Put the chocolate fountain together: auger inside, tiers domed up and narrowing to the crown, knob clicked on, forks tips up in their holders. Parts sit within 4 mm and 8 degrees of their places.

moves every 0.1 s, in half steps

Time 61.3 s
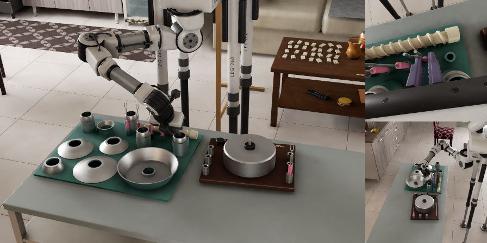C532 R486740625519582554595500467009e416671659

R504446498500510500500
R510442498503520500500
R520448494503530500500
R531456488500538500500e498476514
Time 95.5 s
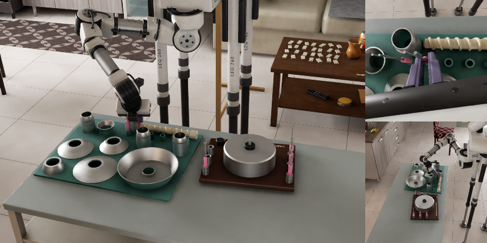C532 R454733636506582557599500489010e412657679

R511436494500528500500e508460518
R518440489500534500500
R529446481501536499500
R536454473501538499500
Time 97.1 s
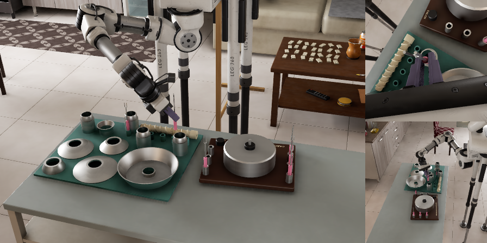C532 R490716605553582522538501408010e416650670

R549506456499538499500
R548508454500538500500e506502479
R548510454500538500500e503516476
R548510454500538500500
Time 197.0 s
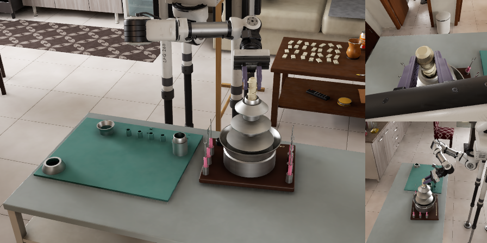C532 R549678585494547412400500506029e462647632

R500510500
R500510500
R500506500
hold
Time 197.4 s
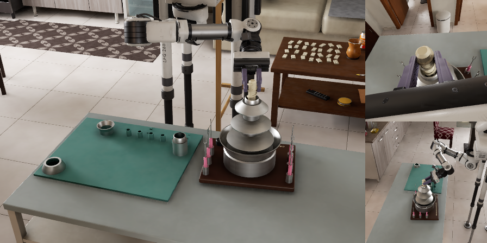C532 R549680585494547412400500506029e462648631

hold
R500508500
R500518500
R500520500
R500518500500500500515
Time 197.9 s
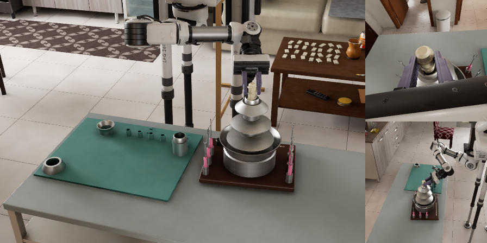C532 R549683585494547412400500506029e462649631

hold
hold
hold
hold
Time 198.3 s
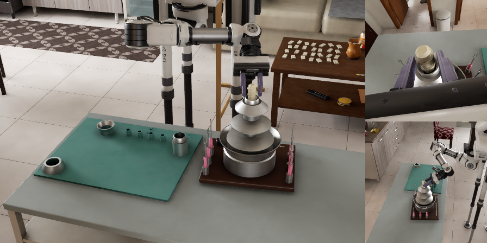C532 R549684585494547412400500506044e462650630

hold
R500498503
R500492514
R501486528
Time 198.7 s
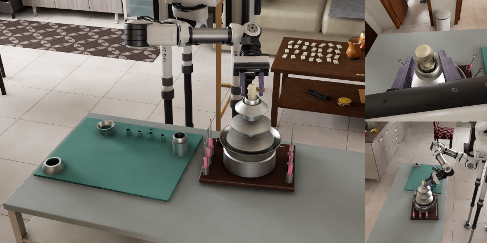C532 R549684586494547412400500507044e462650630

R497480547506500500500
R491480557514500500505
R473494549520500499500
R453514536524500498509e449510529
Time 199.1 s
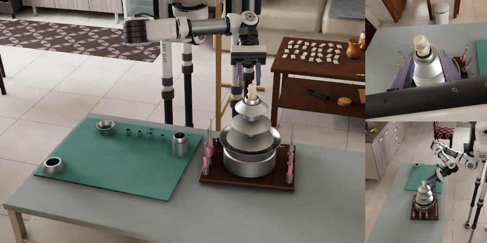C532 R547680596495554416400500506044e460649632

R433534522531500499500e426524541
R423546515535500497514
R418552511538500497500
R418554511538502497504
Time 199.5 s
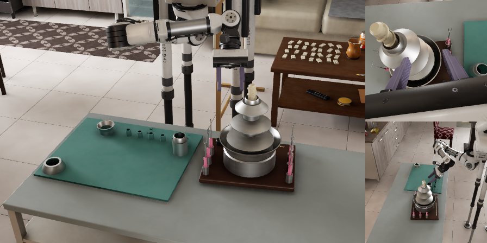C532 R531689600496572431400500506058e444657642

R420554513537502499500
R421556514537500499504
R424560514537500499500
R426562515538500497500
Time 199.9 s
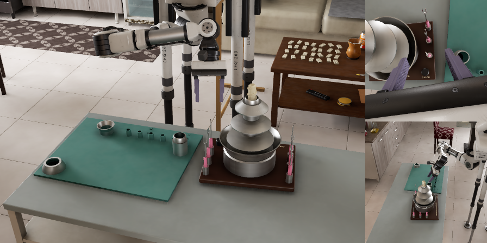C532 R515701603497588453400500506066e431668654

R427564514538500497500
R428564512537500499500
R430564514537500499500
R434564515537500499500
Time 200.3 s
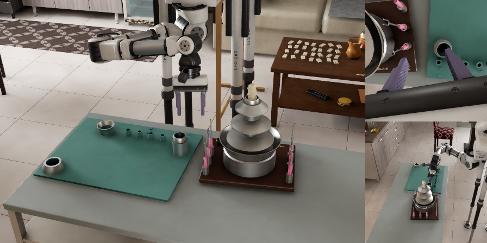C532 R500715606499598478400500506066e424677664

R450566513534500499500e487506520
R466564510528500499500e495494509
R482552505520502499500
R493536502
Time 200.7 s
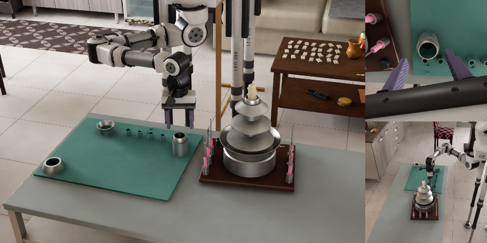C532 R492728608500600499400501507066e422679667

R499518501503500500500
hold
R500500500
hold
R500502500
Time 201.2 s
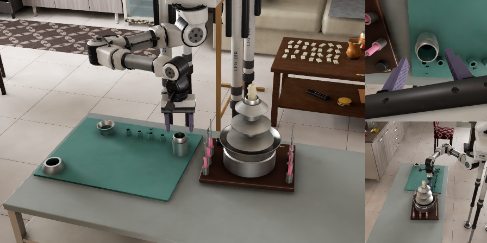C532 R491730608501600500400500507066e422680667

R499514501
R499528501
R499544501
R499552501
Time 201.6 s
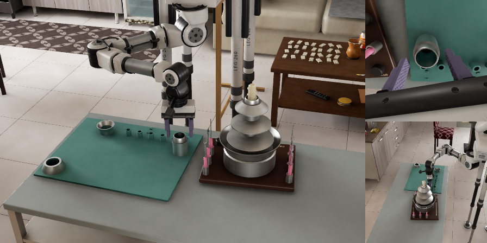C532 R491735609501600500400500507066e422682667

R499548501
R501536501
R500520500
R500506500
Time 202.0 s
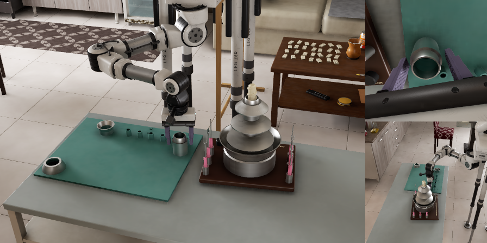C532 R491743609500600500400500507066e422686668

hold
R500500500500500500460
R500500500500500500460
R500502500500500500460
R500500500500500500460
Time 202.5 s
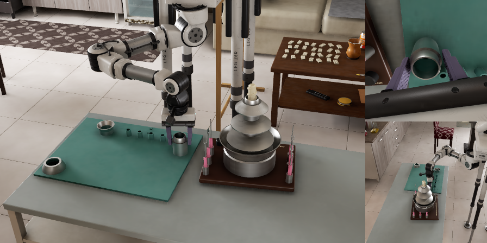C532 R491743609500600500400500507057e422686668

R500500500500500500460
R500500500500500500490
R500500500500500500490
R500500500500500500490
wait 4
R500482500
R501460499
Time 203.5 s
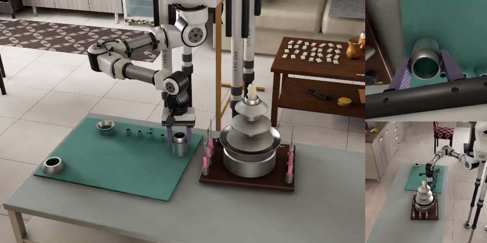C532 R491742609501600500400501507051e422685668

R504432498
R508410497e504460487
R515396495
R524392492
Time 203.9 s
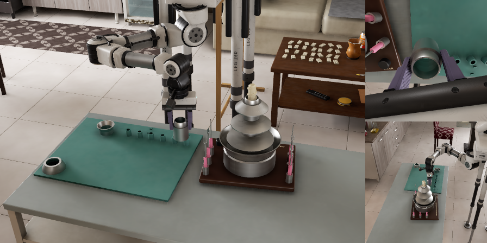C532 R492728608501600500400501507051e423677665

R534392488e523408469
R539394485e530404468
R547398481
R554402480500500500500
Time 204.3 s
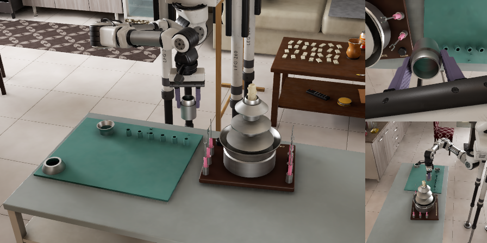C532 R501703605500600500400500507051e429660658

R560406477
R566410477
R570414475
R574418471
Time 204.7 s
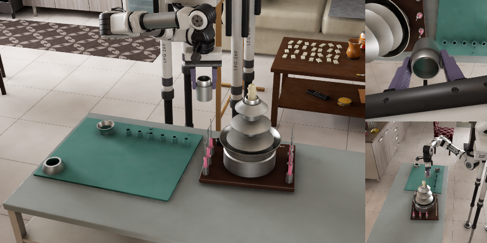C532 R514683600500600500400500507051e441647648

R578424469
R584430469
R589436466
R592444466e596480450
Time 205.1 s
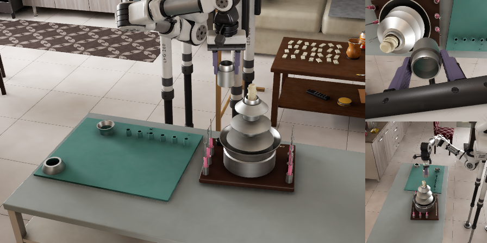C532 R529670594500600500400500507051e459637639

R585456467e590492453
R574474473
R552502480
R532530489
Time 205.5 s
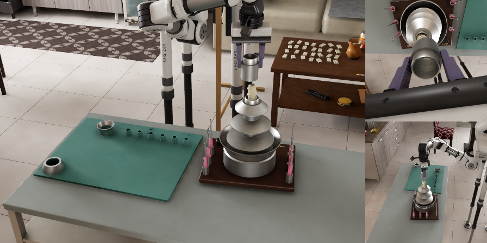C532 R547662587500600500400500507051e475636631

R514542494
R503536497
R499520499
hold
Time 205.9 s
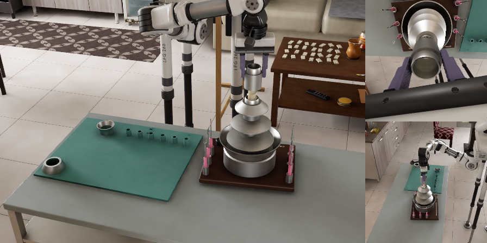C532 R549670586500600500400500507051e474639629

hold
hold
R500510503
R500520503
R500526500
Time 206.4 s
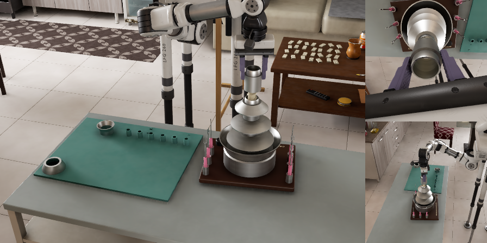C532 R549672587500600500400500507051e473640629

R500524500
R500524500
R500524500
R499520499
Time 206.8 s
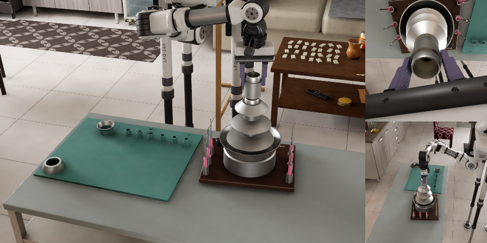C532 R549677587500600500400500507051e472642629

R499518499
R500522500
R500524500
R500516500
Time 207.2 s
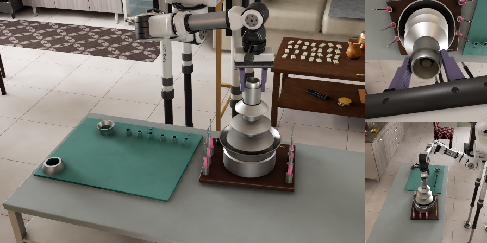C532 R549682587500600500400500507051e471644628

R500506500
hold
hold
R500506500500500500515
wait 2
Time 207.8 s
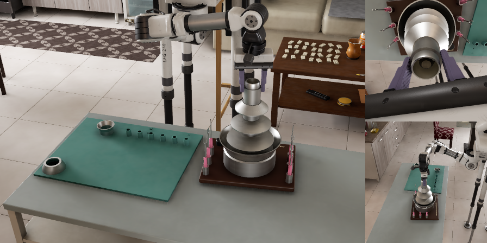C532 R549682587500600500400500507051e471644628

hold
hold
hold
R500488500
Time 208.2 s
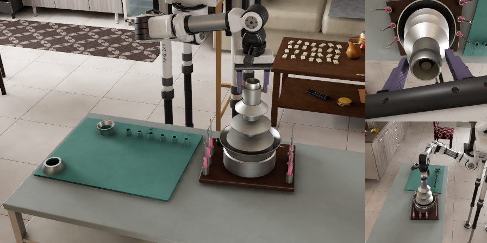C532 R549682587500600500400500507066e471645628

R500472500
R499450501
R496430502
R483432501500500500503
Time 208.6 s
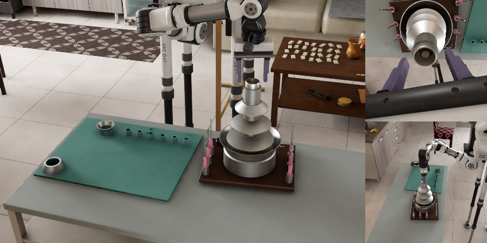C532 R548671587501600500400501507066e472640630

R462454500
R434486501501500501505e455504519
R410508503e433518525
R395522501500500500503
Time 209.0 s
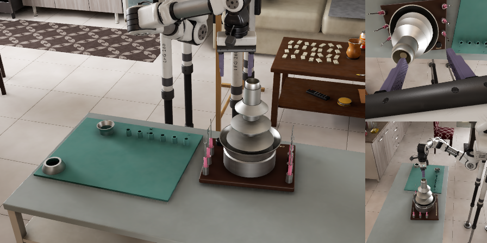C532 R533669587500600500400500507074e464640634

R390526501
R390528504500500500503
R393530504
R391530502500500500503e433514555
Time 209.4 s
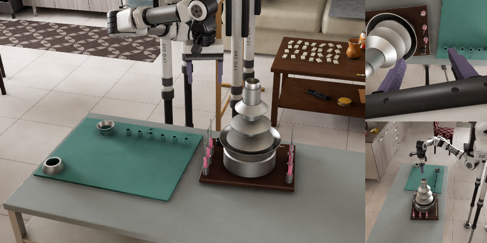C532 R513674588501600500400501507077e447645643

R391532502e437504562
R391534502501500501503e441512560
R394536502
R394538502500500500503e453512560
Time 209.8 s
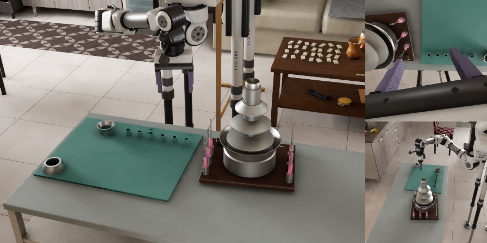C532 R487682589501600500400501507086e435648655

R394538502e458500565
R393538504499500501503
R394540502
R395542501500500500503
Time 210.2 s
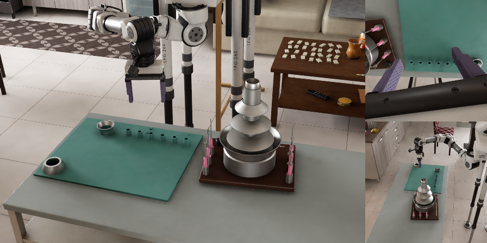C532 R465691589500600500400500507092e426651668

R397544502
R395546504501500501503
R397546502
R397548502
